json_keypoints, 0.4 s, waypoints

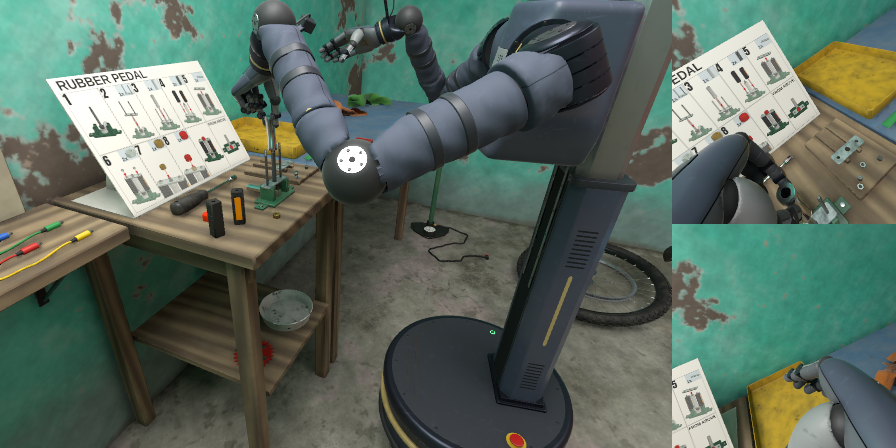R 512 -286 1089, 65 50 -57, 64 -76 7, 96, tips 15 -12 123, 21 106 124, 4 106 125, -13 107 122, -28 104 102. L 575 70 984, -15 -21 -97, -89 45 4, 7, tips 15 -30 124, 15 -61 126, 7 -45 63, -10 -42 56, -22 -41 51. Base. Camera 271 870 1190, 16 -86 -48, -98 -20 3
{"right": {"points": [433.4, -346.0, 1157.3, 474.7, -242.1, 1084.7, 549.1, -330.7, 1092.9], "thumb": [14.9, -12.0, 123.1], "index": [21.1, 105.7, 124.2], "middle": [3.9, 106.3, 125.3], "ring": [-12.5, 106.7, 121.6], "little": [-28.2, 104.4, 102.2]}, "left": {"points": [593.6, 95.2, 1099.6, 563.1, 75.8, 984.4, 587.6, 63.5, 983.2], "thumb": [15.3, -30.4, 124.1], "index": [15.4, -61.0, 125.7], "middle": [6.9, -44.8, 63.5], "ring": [-10.3, -42.0, 56.1], "little": [-21.7, -41.3, 51.4]}, "base": [0.0, 0.0, 0.000]}

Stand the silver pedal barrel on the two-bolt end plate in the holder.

{"right": {"points": [433.1, -345.8, 1157.5, 474.4, -241.9, 1085.0, 548.8, -330.5, 1093.2]}, "left": {"points": [594.8, 94.7, 1094.4, 566.3, 73.8, 979.3, 584.2, 64.9, 978.3], "thumb": [16.2, -38.7, 122.0], "index": [16.4, -52.3, 123.2], "middle": [6.8, -44.8, 63.3], "ring": [-10.5, -42.2, 55.6], "little": [-21.3, -41.3, 51.5]}, "base": [0.2, 0.0, 0.000]}
